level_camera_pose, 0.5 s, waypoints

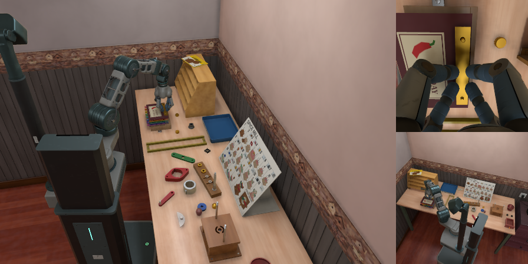R -193 1085 1648, 0 100 0, 85 0 -52, 21, tips 0 -19 157, 21 0 157, 0 21 157, -20 0 157. Base. Camera 1184, 1 61 79, 100 -1 0
R452771662500600500585500448021t500500500i500500500m500500500r500500500 B500500500

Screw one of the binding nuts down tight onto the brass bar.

R452769662500600500585500448020t500500501i498500501m500498501
